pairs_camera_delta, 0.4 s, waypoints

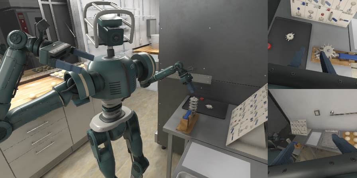R -165 -88 519, 95 32 8, -9 49 -87, 110. L 436 8 1135, 52 85 -3, -61 34 -71, 45. Base. Camera 677, -5 -91 -41

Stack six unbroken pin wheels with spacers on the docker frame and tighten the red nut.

R: position x=+0 y=+0 z=+0 | L: position x=+92 y=+19 z=+116 rotation rx=-1.4 ry=-26.0 rz=-11.1 | base forward=+0 left=+0 turn_left=+0.0
